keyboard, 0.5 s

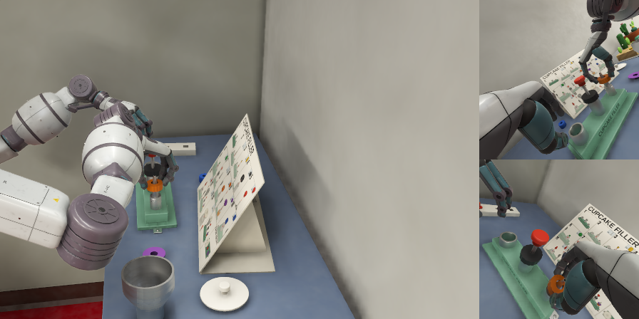R -232 776 1372, -1 100 1, 84 1 54, 39, tips 21 27 153, 34 86 155, 9 88 154. L -322 755 1615, 44 89 -14, -85 46 26, 37, tips 21 -29 153, 34 -86 155, 9 -86 155. Base. Camera 914, 1 45 89, 100 -3 0

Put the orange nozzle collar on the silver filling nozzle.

R> a1 f21 x15
